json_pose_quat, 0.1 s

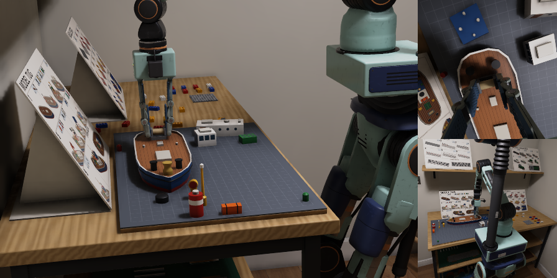R 545 -1 893, 0 0 -100, -100 0 0, 35. Base. Camera 646 1596 1321, -13 -95 -28, -99 15 -4
{"arm": {"position": [0.545, -0.001, 0.893], "rotation": [0.002, -0.706, 0.709, 0.000], "gripper": 0.035}, "base": [0.000, 0.000, 0.000]}

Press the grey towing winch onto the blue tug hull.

{"arm": {"position": [0.543, 0.000, 0.885], "gripper": 0.000}}
